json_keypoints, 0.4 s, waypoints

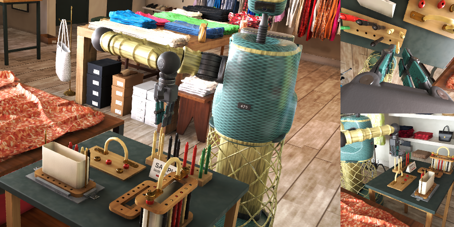R 581 -246 176, 0 1 -100, -20 -98 -1, 20. Base. Camera 2037 277 801, -88 -30 -36, -36 93 10
{"arm": {"points": [581.2, -246.5, 296.1, 585.4, -226.2, 176.2, 577.2, -265.6, 176.0]}, "base": [0.0, 0.0, 0.000]}

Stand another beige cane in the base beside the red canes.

{"arm": {"points": [581.2, -246.8, 264.3, 585.5, -226.1, 144.4, 577.2, -266.3, 144.2]}}
